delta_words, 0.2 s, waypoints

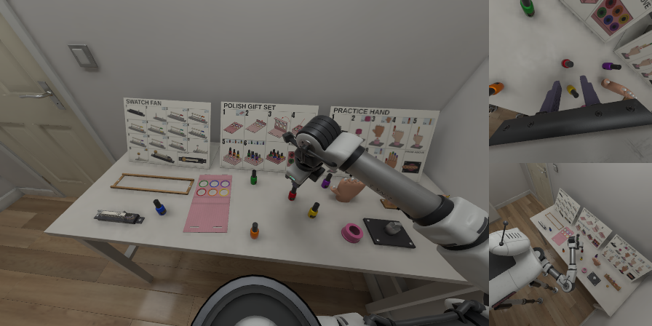R 179 388 352, 15 93 33, 73 -33 60, 37. Base. Camera 546, 0 67 74, 100 0 0

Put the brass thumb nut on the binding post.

R right 50 near 26 cw 6 tipright 1 B500500500
